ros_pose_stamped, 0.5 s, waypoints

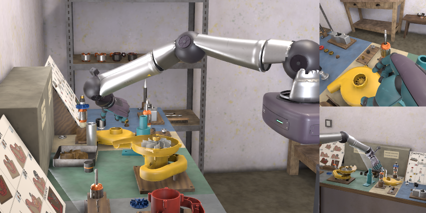R 546 -531 117, 17 -65 -74, -97 -25 -1, 40, tips 15 9 124, 15 85 126, 6 43 75, -10 40 66, -21 39 59. Base. Camera 684 1329 604, -16 -96 -23, -99 16 1
pose: {position: {x: 0.5460, y: -0.5313, z: 0.1171}, orientation: {x: 0.735, y: -0.574, z: 0.286, w: 0.218}}
gripper: {position: 0.0400}
thumb: {thumb_x: 0.0146, thumb_y: 0.0089, thumb_z: 0.1244}
index: {index_x: 0.0146, index_y: 0.0846, index_z: 0.1258}
middle: {middle_x: 0.0061, middle_y: 0.0433, middle_z: 0.0745}
ring: {ring_x: -0.0100, ring_y: 0.0401, ring_z: 0.0662}
little: {little_x: -0.0213, little_y: 0.0394, little_z: 0.0592}
base: {forward: 0.0000, left: 0.0000, turn_left: 0.000}

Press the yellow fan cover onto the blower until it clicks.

pose: {position: {x: 0.5298, y: -0.5890, z: 0.0616}, orientation: {x: 0.753, y: -0.525, z: 0.324, w: 0.228}}
gripper: {position: 0.0439}
thumb: {thumb_x: 0.0146, thumb_y: 0.0058, thumb_z: 0.1243}
index: {index_x: 0.0147, index_y: 0.0871, index_z: 0.1257}
middle: {middle_x: 0.0061, middle_y: 0.0433, middle_z: 0.0747}
ring: {ring_x: -0.0100, ring_y: 0.0401, ring_z: 0.0664}
little: {little_x: -0.0211, little_y: 0.0394, little_z: 0.0592}
base: {forward: 0.0000, left: -0.0002, turn_left: 0.000}
